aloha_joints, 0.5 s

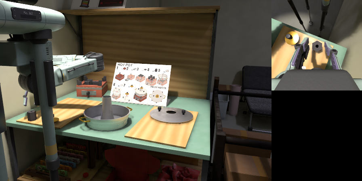R joints 28 97 -88 129 132 -92 -98, 391 178 869, -54 -18 -82, -32 95 0, 49. Torso joints 617. Base. Camera -589 -667 1242, 94 24 -25, 25 -97 1
[0.492, 1.699, -1.529, 2.250, 2.302, -1.609, -1.713, 0.41, 0.617, 0.000, 0.000, 0.000]

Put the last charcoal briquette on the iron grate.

[0.478, 1.654, -1.618, 2.248, 2.213, -1.570, -1.728, 0.24, 0.618, 0.000, 0.000, 0.000]
